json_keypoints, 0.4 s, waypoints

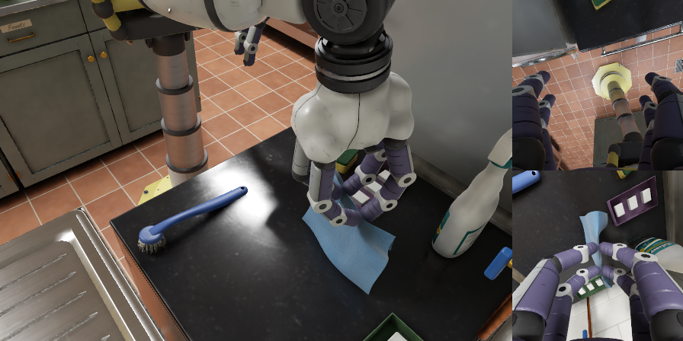R 885 92 997, 3 16 -99, 16 97 16, 0, tips 29 -11 234, 29 15 234, -29 20 233, -29 -6 233. L 412 220 1027, 0 0 -100, 0 -100 0, 202, tips 29 117 235, 29 -117 234, -29 -117 234, -29 117 234. Camera 1205 -209 1467, -66 28 -70, 39 92 0
{"right": {"points": [881.7, 72.6, 1115.8, 883.2, 81.8, 995.7, 886.4, 101.6, 999.0], "thumb": [29.4, -11.2, 233.7], "index": [29.5, 14.7, 233.6], "middle": [-29.5, 20.2, 233.1], "ring": [-29.5, -5.8, 233.0]}, "left": {"points": [412.3, 219.7, 1147.4, 412.5, 108.8, 1027.4, 412.4, 330.5, 1027.4], "thumb": [29.5, 116.9, 234.5], "index": [29.5, -116.9, 234.5], "middle": [-29.5, -116.9, 234.5], "ring": [-29.5, 116.9, 234.5]}}

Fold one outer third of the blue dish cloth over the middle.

{"right": {"points": [882.0, 70.1, 1117.0, 884.5, 84.7, 997.5, 887.6, 104.0, 1001.6], "thumb": [29.4, -5.3, 231.4], "index": [29.5, 5.3, 230.3], "middle": [-29.5, 12.8, 230.5], "ring": [-29.5, 1.3, 229.6]}, "left": {"points": [412.3, 219.9, 1147.3, 412.6, 108.9, 1027.5, 412.4, 330.6, 1027.1]}}
